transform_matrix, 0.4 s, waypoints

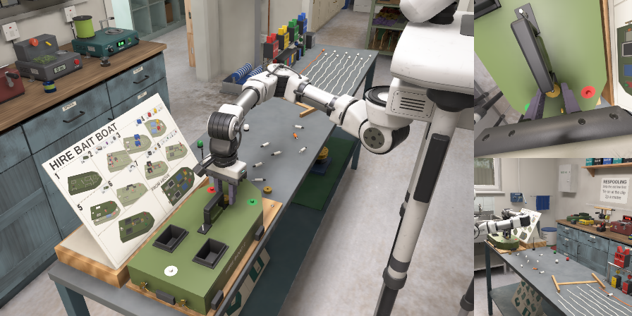R 590 278 100, 0 0 -100, 100 -10 0, 32. Base. Camera 163 1028 790, 39 -74 -55, -89 -45 -2
matrix: 0.099 0.995 0.002 0.590 0.995 -0.099 -0.003 0.278 -0.002 0.003 -1.000 0.100; gripper: 0.032
base: 0.000 0.000 0.000

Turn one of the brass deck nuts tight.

matrix: -0.608 0.794 0.005 0.593 0.794 0.608 0.000 0.279 -0.003 0.004 -1.000 0.100; gripper: 0.024
